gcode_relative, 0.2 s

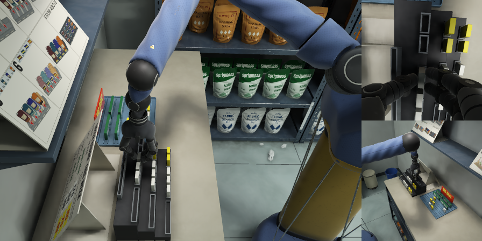R 314 -837 167, 2 -3 -100, -35 94 -4, 11, tips 0 -18 177, 15 15 179, -15 15 179. Base. Camera 947 -506 1037, -69 -20 -70, -32 95 5

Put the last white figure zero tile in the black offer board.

G91 G1 X0.0 Y0.0 Z0.0 A0.0 B0.0 C0.0 S19.0
M100 (thumb) 0.0 -4.1 0.2
M100 (index) 0.0 3.8 0.2
M100 (middle) 0.0 4.3 0.2
